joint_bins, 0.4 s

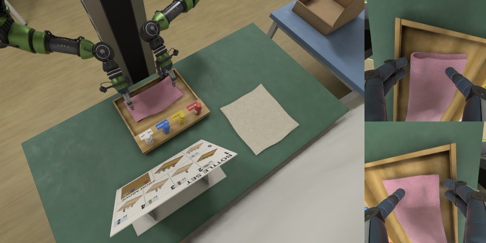R joints -58 -46 121 -53 -60 -94, 234 -162 46, 19 0 -98, -98 10 -19, 71, tips 0 -46 146, 12 41 147, -12 44 147. L joints -77 -31 115 -51 -80 -89, 231 58 46, 19 0 -98, 98 11 19, 70, tips 0 46 146, 12 -40 147, -12 -42 147. Torso joints 722. Base. Camera 740 -199 844, -32 22 -92, 55 84 1

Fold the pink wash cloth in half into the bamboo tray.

154 127 152 146 133 87 154 128 128 128 128 129 127 128 128 128 143 125 152 134 126 101 156 128 128 128 128 127 128 128 128 128 128 128 128 128
